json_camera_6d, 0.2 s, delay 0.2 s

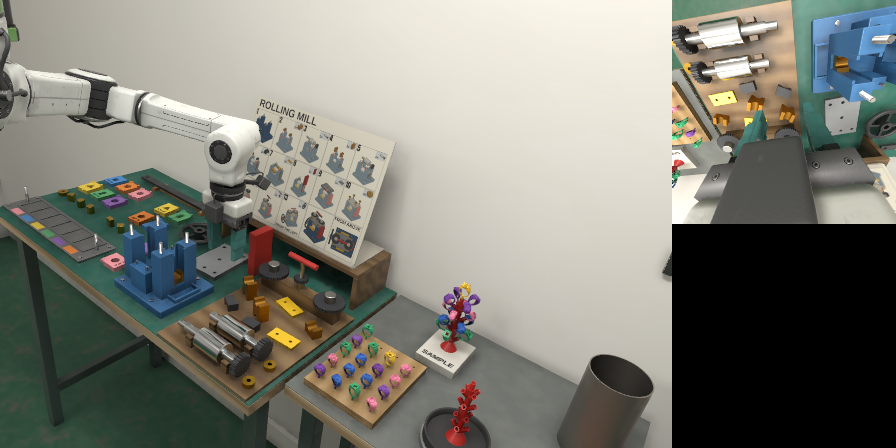R -230 50 1100, -12 88 46, -82 -35 46, 54. Base. Camera 741, 12 -88 -46
{"arm": {"position": [-0.230, 0.050, 1.100], "rotation": [-0.565, 0.316, -0.762, -0.816, -0.352, 0.459], "gripper": 0.054}, "base": [0.000, 0.000, 0.000]}

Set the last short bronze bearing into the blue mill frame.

{"arm": {"position": [-0.144, 0.095, 1.096], "rotation": [-0.701, 0.252, -0.667, -0.702, -0.403, 0.587], "gripper": 0.048}, "base": [0.000, 0.000, 0.000]}
